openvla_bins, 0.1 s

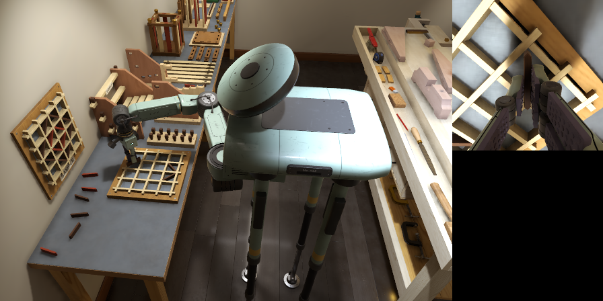R -427 37 1538, 1 74 68, -62 -53 58, 7. Base. Camera 1133, -1 -74 -68

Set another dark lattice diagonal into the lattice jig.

128 128 128 128 128 128 1 128 128 128
